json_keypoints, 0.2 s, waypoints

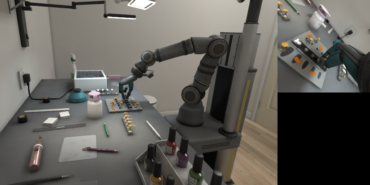R 420 -30 785, 4 0 -100, 100 0 4, 0, tips 13 30 105, 14 46 105, 5 36 60. Base. Camera 611 813 1093, -28 -91 -31, -96 28 4
{"arm": {"points": [415.4, -29.8, 904.9, 410.0, -30.3, 784.7, 430.0, -30.3, 785.4], "thumb": [12.8, 30.5, 104.8], "index": [13.6, 46.4, 105.5], "middle": [5.4, 36.5, 60.4]}, "base": [0.0, 0.0, 0.000]}

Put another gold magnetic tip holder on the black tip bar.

{"arm": {"points": [415.4, -30.3, 905.0, 405.5, -30.7, 784.5, 434.3, -30.4, 785.6], "thumb": [12.8, 23.5, 104.9], "index": [12.6, 54.5, 105.4], "middle": [5.6, 36.4, 60.7]}, "base": [0.0, -0.7, 0.000]}
